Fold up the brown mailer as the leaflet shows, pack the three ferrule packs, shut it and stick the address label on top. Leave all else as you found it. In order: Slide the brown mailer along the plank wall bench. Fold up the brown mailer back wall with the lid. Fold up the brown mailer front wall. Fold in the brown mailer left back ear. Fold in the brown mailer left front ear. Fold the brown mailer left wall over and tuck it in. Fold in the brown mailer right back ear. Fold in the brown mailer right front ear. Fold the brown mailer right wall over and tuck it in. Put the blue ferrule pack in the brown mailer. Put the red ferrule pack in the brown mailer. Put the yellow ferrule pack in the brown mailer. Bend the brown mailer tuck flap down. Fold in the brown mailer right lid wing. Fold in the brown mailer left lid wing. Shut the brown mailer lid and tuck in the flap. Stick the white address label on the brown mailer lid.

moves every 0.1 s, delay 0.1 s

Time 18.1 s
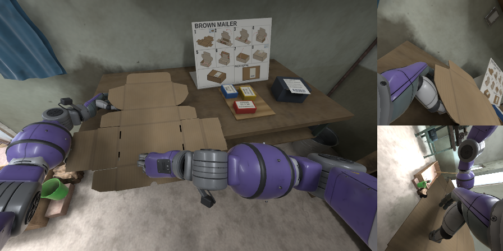C548 R478603305485576563402495483072t516504624i521591626m504590625r488591622e581580284 L427597372590531530532500405056t515489625i521417626m504417625r488417622e414573265

R498479529504501501500m500498500r500498500
R497484540506500501500
R493494547507500502500t500501500
R489504544506500502500
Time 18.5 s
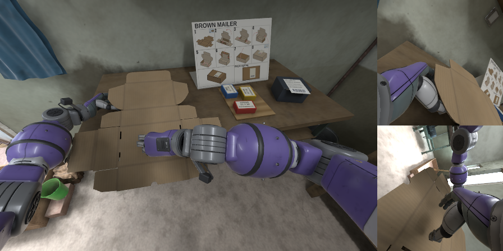C548 R476595319484572568402495483070t515504625i521589626m504589625r488590622e580575289 L427597372590531531532500405056t515489625i521417626m504417625r488417622e414573265

R491509528504500501500 L501499500500500499500t499500500
R496511510 L502498501
R500512500 L502498501501500498500
R501511499 L502498501
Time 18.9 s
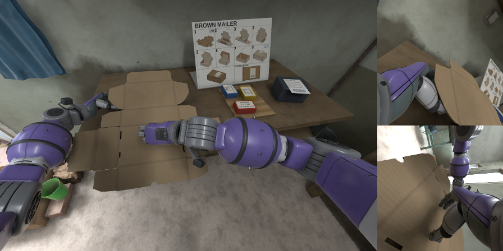C548 R473599329484568571402494483070t515504625i521589626m504589625r488590622e578575291 L427596373590530531532500405056t514488624i521417626m504417625r488417622e414573265

R500511499 L502498502500500498500t501501500
R500513500 L503498502500500498500
R501514500t503506500i501497500m500498500 L503498502
R501516500t504511500i501495500m500497499 L504495502501501498500
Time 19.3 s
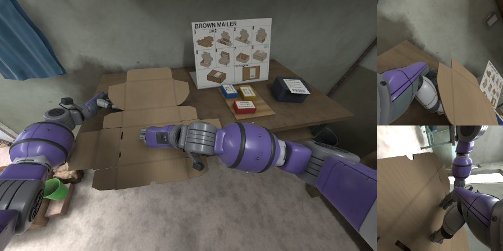C548 R473602329483567572402494483071t511503624i519589625m504589625r488590622e578577289 L428596373591527531532500405057t513489624i521417626m504417625r488417622e415573266

R501514501t505514500i502494500m500496499 L509478501501504496500t503500500
R501512501t506512501i503495501m500499500 L515459500501507495500
Rt507506501i504497501 L516447496501509496500t505500500
Rt507502501i504498501m500502501 L514450489500511499500t505501500
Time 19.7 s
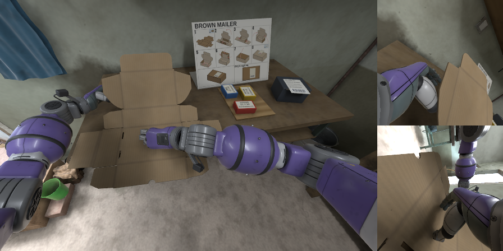C548 R473603329482567572402493483063t509509624i517588625m504586625r488590622e578578288 L433584373595521525525500403056t513488624i521417626m504417625r488417622e414572266

Rt506499500i504498500 L511458476499512503500t505501500
Rt506498500i504499500 L511465464499512505500e473495479
Rt506497500 L512475455499512506500e471499472
Rm500501500e500499501 L512483452499512506500t501502500e475500471
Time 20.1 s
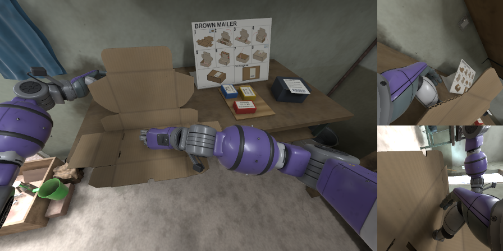C548 R473604329482567572402493483064t509509624i518588625m504588626r488590622e578578288 L438567360596526508508501400055t517488624i521417626m504417625r488417622e406569261

Rt506497501i503500501 L512492450499511506500e478502469
L511498449500510506500t500502500
L511508449500508507500t499502500
L510512456501506507500t498498500i500502500m500503500r500503500
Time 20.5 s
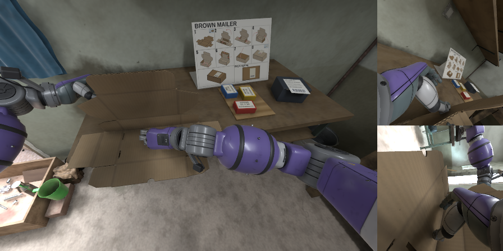C548 R473603329482567572402493483064t509509624i517588626m504589626r488590622e578577288 L444565336593536493493500400056t517488624i521417626m504417625r488417622e394571243

Rt506496500 L502504489500502501500t498495500i500505500m500505500r500505500
L494493525499499495500m500505500r500505500
Ri504501500 L491490544499496493500t499496500i500505500m500505500r500505500
L491494546500494494500t499496500i500506500m500505500r500505500
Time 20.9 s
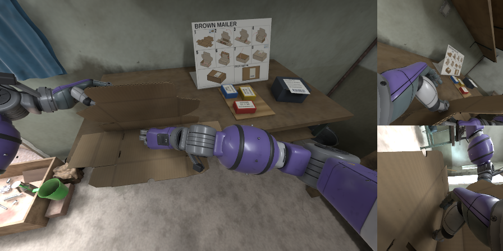C548 R473603329482567572402493483065t510509624i517588626m504589626r488590622e578577288 L443564340594533494494499400045t516483624i521422626m504423625r488423622e396570247

L490501546500492494500i500506500m500505500r500505500
L489509546500490494500t499497500i500506500m500505500r500505500
R501508499 L489522540500488495500t500497500i500506500m500505500r500505500
L490533531501488496500t500496500i500506500m500505500r500505500
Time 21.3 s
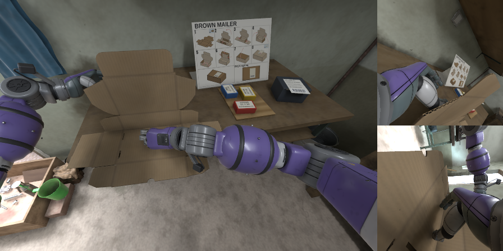C548 R473603329482567572402493483065t510509624i518588625m504589626r488590622e578577288 L439566357596526504504500400035t515479624i521429626m504429625r488428622e403570258

L491540526501488497500t500496500i500506500m500505500r500505500
L492541524500489497500t500496500i500506500m500505500r500505500
L495526516500493498500t500496500i500506500m500505500r500505500
L498510507t500496500i500506500m500505500r500505500
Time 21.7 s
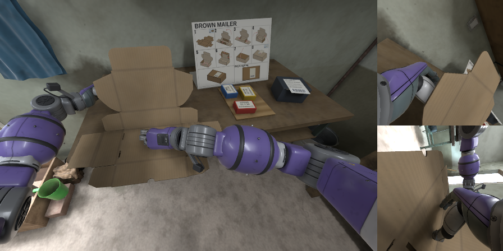C548 R473603329482567572402493483065t510509624i518588625m504589626r488590622e578577288 L435581368596521519519500402022t515474624i521438626m504436625r488436622e412574263

L499502501t500496500i500507500m500505500r500505500
Lt500496500i500507500m500505500r500505500
Lt500495500i500507500m500505500r500505500
Lt500495500i500506499m500505500r500505500
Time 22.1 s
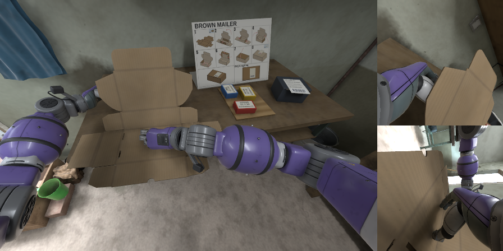C548 R473603329482567572402493483065t510509624i518588625m504589626r488590622e578577288 L435582368596521520520500402010t515469624i521446626m504442626r488442622e412574263

Lt500495500i500504499m500505500r500505500
Lt500495500m500505500r500505500
R501504499 Lt500495500m500505500r500504500
R501491499499502499500 Lt500495500
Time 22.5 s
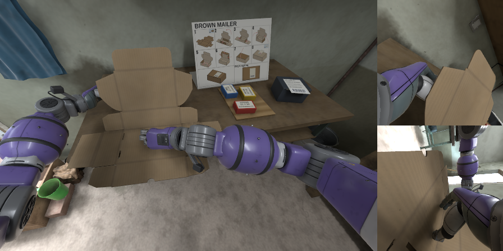C548 R473603329482567572402493483065t510509624i518588625m504589626r488590622e578577288 L435582368596521520520500402000t515464624i521450625m504447626r488447622e412574263

R503480500498504499500t505504501i503495500m500495500r500494500 Lt500495500
R511481502494508501500t503519499i501487499m500491499 Lt500498500i500501500
R519492504490512503500t502533495i499479498m500487498 Lt501488495i499507497m500503498
R524498506488513504500t500497500i500501500m500499500 Lt502476489i499515494m500507496
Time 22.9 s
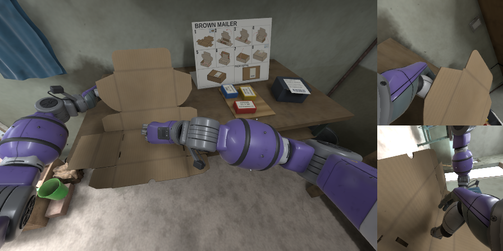C548 R477598329488572569401491492048t516518624i521580625m504582625r488585622e578576290 L435582368596521520520500402000t515460625i521449626m504450626r488449622e412574263

R525499506488514504500t499486501i500507501 Lt503473487i498516492
R523499505488513503500 Lt502484493i498511495m501504498
R514500503493508502500 Lt501497499i496503499m501501500
Ri500501500 Lt500505501i497498501m500499500
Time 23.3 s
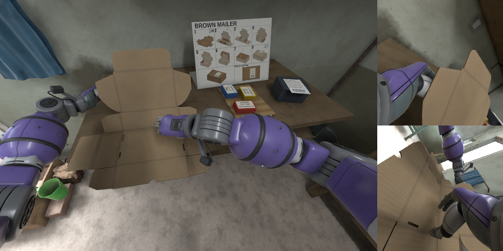C548 R487597331496582557402487513056t515511624i521582626m504583625r488584622e583575287 L435582368596521520520500402000t514451621i523453624m504451625r488449622e412574263

Lt500505501i499500500
R500500500 Li500501500
Lt501504501m500500501
R505500501497503501500 Li501500500
R512500503493507502500 Lt500504501m500499501
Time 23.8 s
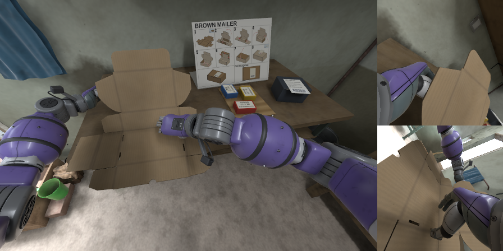C548 R487598331496582557402486513058t515510624i521583626m504583625r488584622e584575287 L435582368596521520520500402000t513454621i523450626m503450625r488449622e412574263

R517499504491509502500 Li500499500
R519499504491511502500 Lt500504500
R521499505490512503500 Lm499499500
R523499506489513503500 Li500499501
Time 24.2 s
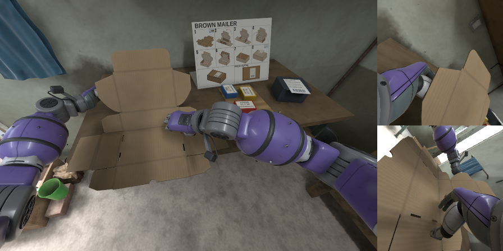C548 R495598332501589546405486529058t515510624i521583626m504583625r488584622e588573285 L435582368596521520520500402000t513454621i523450625m503451625r488449622e412574263

R525499506488514504500 Lt499504501m499498501
R525500506488514504500
R525500506488513504500
R526500506488514503500 Lt501491497i499506497m501503498
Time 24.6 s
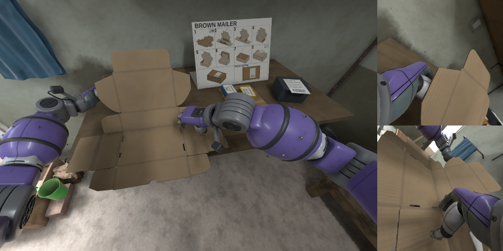C548 R504597334503595531413487548058t515510624i521583626m504583625r488584622e592572283 L435582368596521520520500402000t513458621i523449626m502449626r488449622e412574263

R525500506487514503500 Lt504477490i498514493m501508496
R525500506488514504500 Lt506468482i497520489m502511493
R526500507488514504500 Lt504479489i496512494m502508495
R526500506488513503500 Lt501497499i498501500m501502499
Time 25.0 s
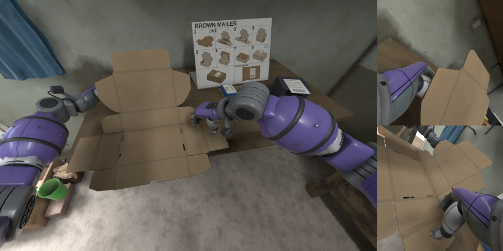C548 R515597336502599513425493566058t515510624i521583626m504583625r488584622e597569281 L435582368596521520520500402000t514444616i523458622m502453623r488449622e412574263

R518503505491509502500 Lt502507505i502499501m501499501
R507509502496504501500 Lt501516508i505494501m501498501
R501513500 Lt499517509i503494501
R500514500 Lt498517508m500497501
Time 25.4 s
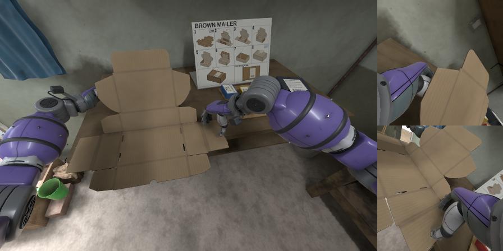C548 R522599338500600500435500576058t515510624i521583626m504583625r488584622e600567279 L435582368596521520520500402000t514442616i522454623m503452624r488449622e412574263

R500514500 Li502495501
R500513500
R501514499m500501500 Lt497517507
R501515499 Li502496502
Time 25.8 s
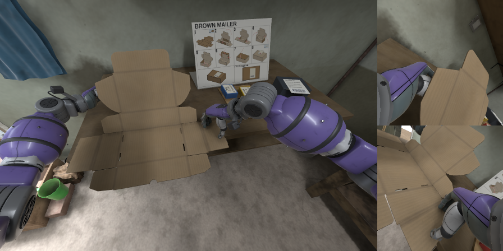C548 R522603338499600501435499576058t515509624i521582626m504582625r488584622e600569279 L435582368596521520520500402000t514442617i523453622m503452624r488449622e412574263

Ri500502500 Lt496517506
Rt501502501m500502501 Li502496502
L500500501
L502487493500503503500
Ri500503500 L504469481499507507500i502497502
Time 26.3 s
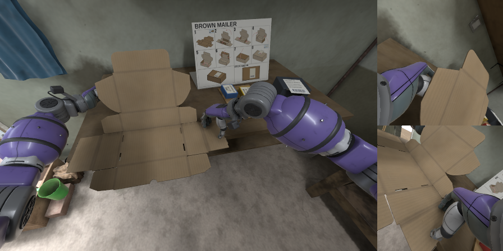C548 R522603338500600500435499576058t515509624i521582625m504582625r488584622e599569279 L435581368596521519520500402000t515444618i525452623m503452624r488449622e412574263

Rm500503501 L506457473499509511500t495515505
L507456471499510511500
Rt501502501 L509460469499510512500
Rt501502500 L510469467499510513500
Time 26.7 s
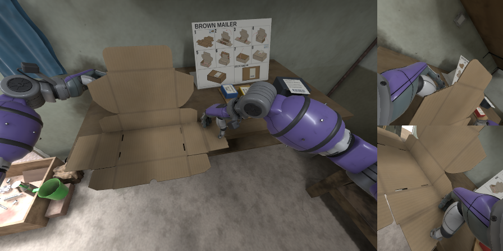C548 R522603338500600500435500576058t515510624i521583625m504583625r488584622e599569279 L438564356593535507507501400000t515446618i526450624m503453624r488449622e402570258

Rt501503500m500503501 L511483462499509514500
L513497458500508515500e478490475
L515510458500507517500
L516521462500506518500
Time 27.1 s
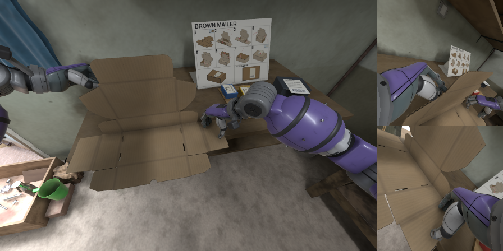C548 R522602338500600501435499576059t515510624i521583625m504583625r488584622e599569279 L443559338583555497495501400000t515446618i526450624m503453624r488449622e393564249

Rm500503501 L516527472501503518500
L515531483501501518500i501498501
L514531492501499518500
Rt501503501m500504501 L513531498501498518500t496510503i499501499m500500501r500504500
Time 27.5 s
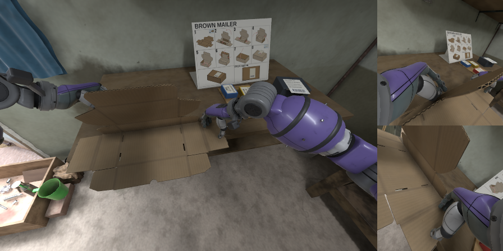C548 R522602338500600501435499576059t515510624i521584625m504583625r488584622e599569279 L449571327566575495492500400000t515446619i526450625m504453624r488449622e388562241

L512530504501497518500t497509503i498502499
L511528507501497517500t498508503i498502499
L510526507501497515500i498502500
L509524505501498513500t499507504i498502500
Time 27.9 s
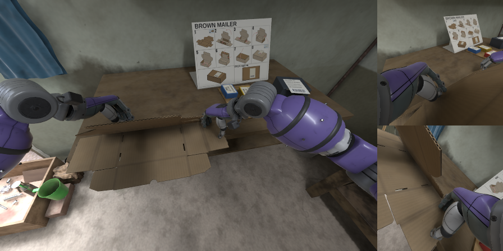C548 R522602338500600500435500576058t515510625i521584625m504583625r488584622e599569279 L453585329542591499497500400000t515447619i525451624m504454624r488453622e391565245

Rm499504501 L506520503500499509500i498503500m500499501
L504518500499500505500t499510504i498501500m500498501
L502516499499500502500i499501500m500496501r500498500
Ri501501500 L502518498499500501500t498510503m500497503r500501500
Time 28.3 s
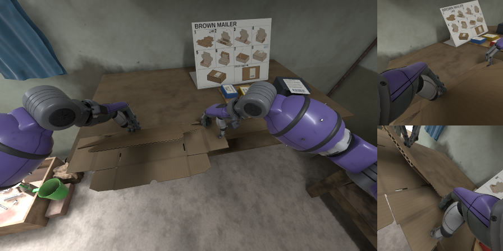C548 R522602338500600500435500576058t515511625i521584625m504584625r488584622e599569280 L454590329534594500498501400000t515448620i524450626m504456622r488453622e393566247

L502520498499500501500t498510503m499496504r500501500
L502522497498500501500t497510502i500502499m499495505
Ri500500501m500503502 L502522496i500501500r500501499
L501521496
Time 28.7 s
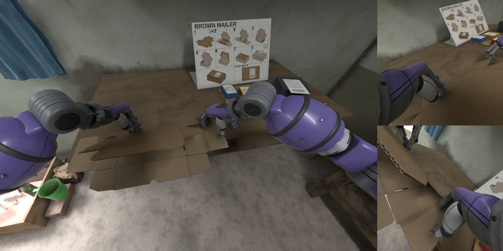C548 R522603338500600500435500576059t515511625i522585625m504584625r488584622e599569280 L454592330532595502498503400000t515450619i524450625m505459619r488454621e393567247

Lt496509502i500499500m498492507
Ri500499500 Lr500499501
Lt495509502i501499500
Rt502502500i499499499
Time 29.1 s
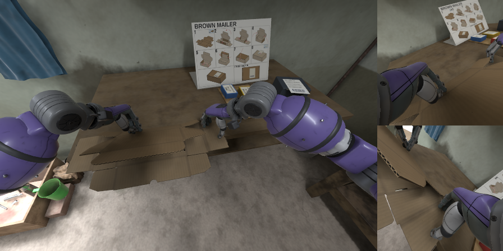C548 R522602338500600501435499576058t515510625i522584626m504583626r488584622e599569279 L454593330531595502497502400000t515451618i525450625m505461618r488454620e394568247

Rm499504501 Lt495509502i501498501
Lm497491508
hold
Rm499504501 Lm497490508
